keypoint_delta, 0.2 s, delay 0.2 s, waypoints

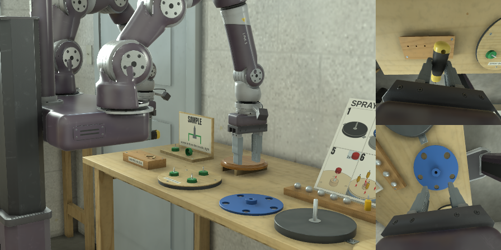R 160 320 1355, 0 100 0, -88 0 -47, 48. L -147 336 1765, 0 100 0, 43 0 -91, 32. Base. Camera 447, 0 17 99, 100 -1 0

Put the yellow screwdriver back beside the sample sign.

R500500498500500500500500500 L500498498486500529514500471 B509506500
